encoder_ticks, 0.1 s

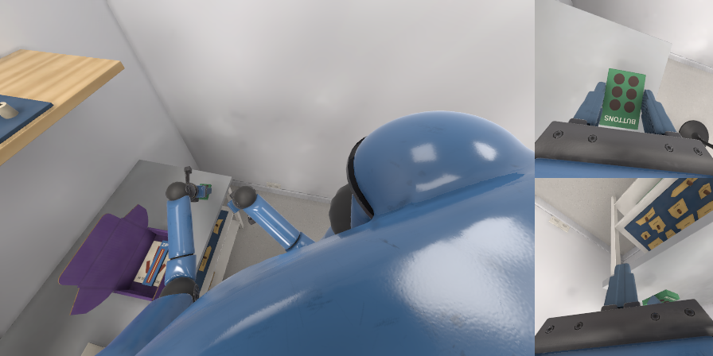R joints -18 -10 120 -3 -86 7, 443 -115 935, 41 7 -91, -17 99 0, 0. L joints -21 17 85 9 -72 162, 600 -17 926, 40 -31 -86, -62 -79 0, 54. Torso joints 763. Base. Head -34 57. Camera 88 -40 1675, 45 -30 -84, -56 -83 0
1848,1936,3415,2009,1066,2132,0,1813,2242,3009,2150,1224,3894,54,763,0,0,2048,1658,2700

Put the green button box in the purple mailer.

1849,1937,3414,2009,1067,2131,1,1867,2185,3128,2178,1146,3840,49,763,0,0,2048,1658,2700
